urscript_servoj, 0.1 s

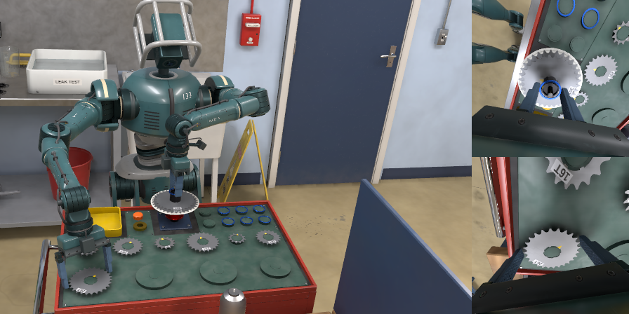R joints 91 37 -101 45 101 -68 -10, 661 -361 981, 25 8 -96, -29 96 0, 110. L joints 109 2 -101 80 110 -84 -14, 440 -64 1079, 1 0 -100, 100 2 1, 40. Torso joints 437. Base. Camera 1816 -495 1898, -82 37 -43, 37 92 9
servoj([1.5897, 0.6390, -1.7610, 0.7837, 1.7573, -1.1940, -0.1734]) # right
rq_move(0) # right
servoj([1.9083, 0.0369, -1.7576, 1.4007, 1.9280, -1.4648, -0.2365]) # left
rq_move(161) # left
set_torso([0.437])
set_base([0.000, 0.000, 0.0000])

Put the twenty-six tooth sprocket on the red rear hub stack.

servoj([1.5760, 0.5811, -1.7475, 0.6838, 1.7673, -1.2047, -0.2152]) # right
servoj([1.9054, 0.0364, -1.7593, 1.4019, 1.9255, -1.4625, -0.2353]) # left
rq_move(182) # left
set_base([0.000, 0.000, -0.0002])
